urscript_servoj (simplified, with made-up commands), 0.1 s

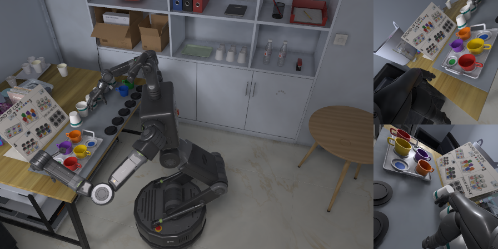R joints 87 85 -93 107 95 -43 -18, 449 -389 856, 2 -2 -100, 83 56 1, 89, tips 15 -5 124, 24 99 125, 6 98 125, -10 40 66, -21 39 59. L joints 66 45 -40 85 80 -81 -22, 569 248 935, 0 0 -100, -65 76 0, 96, tips 15 12 123, 21 -106 124, 4 -106 125, -13 -107 122, -28 -104 102. Torso joints 238. Base. Camera -85 1235 2094, -3 -75 -66, -100 5 -1
right: servoj([1.5260, 1.4882, -1.6279, 1.8616, 1.6644, -0.7508, -0.3076])
right: rq_move(18)
right: set_thumb([0.015, -0.005, 0.124])
right: set_index([0.024, 0.099, 0.125])
right: set_middle([0.006, 0.098, 0.125])
right: set_ring([-0.010, 0.040, 0.066])
right: set_little([-0.021, 0.039, 0.059])
left: servoj([1.1515, 0.7797, -0.6927, 1.4916, 1.3877, -1.4068, -0.3784])
left: rq_move(0)
left: set_thumb([0.015, 0.012, 0.123])
left: set_index([0.021, -0.106, 0.124])
left: set_middle([0.004, -0.106, 0.125])
left: set_ring([-0.013, -0.107, 0.122])
left: set_little([-0.028, -0.104, 0.102])
set_torso([0.238])
set_base([0.000, 0.000, 0.0000])

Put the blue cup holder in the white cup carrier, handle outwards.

right: servoj([1.5083, 1.6056, -1.6243, 1.9213, 1.5042, -0.7208, -0.0382])
right: set_thumb([0.015, -0.006, 0.124])
right: set_index([0.023, 0.098, 0.125])
right: set_middle([0.006, 0.099, 0.125])
left: servoj([1.1520, 0.7790, -0.6932, 1.4902, 1.3873, -1.4068, -0.3790])
